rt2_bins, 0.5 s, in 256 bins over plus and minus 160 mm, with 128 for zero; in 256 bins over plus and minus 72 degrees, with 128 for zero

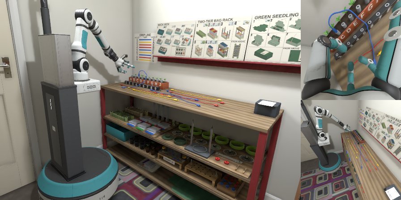R 619 130 946, 70 -19 -69, -68 13 -72, 42, tips 0 -29 133, 113 -36 129, 17 24 133, -17 24 133, -112 -37 130. Base. Camera -622 -1312 1173, 71 65 -27, 68 -74 2

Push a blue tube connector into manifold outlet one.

0 88 118 101 134 168 113 190 128 128 128 128 128 128 127 127 128 129 127 128 128 128 128 128 128 128
